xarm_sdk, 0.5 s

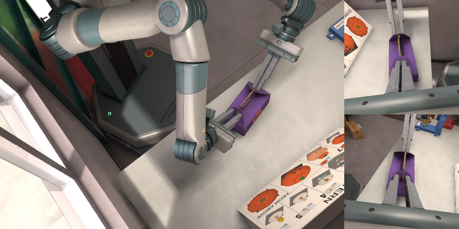R 613 -168 111, 11 76 -64, 99 -14 0, 17. L 633 -41 105, -11 -76 -64, -99 14 0, 3. Camera 810 -578 1200, -31 27 -91, 86 49 -15
right.set_servo_cartesian([612.9, -168.5, 110.7, -179.8, -49.9, 81.6])
right.set_gripper_position(111)
left.set_servo_cartesian([633.5, -40.6, 104.9, -179.8, -50.1, -98.4])
left.set_gripper_position(21)

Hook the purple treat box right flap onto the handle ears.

right.set_servo_cartesian([614.9, -157.8, 103.0, -179.8, -50.0, 81.6])
left.set_servo_cartesian([633.6, -40.4, 104.0, -179.7, -49.9, -98.5])
left.set_gripper_position(24)
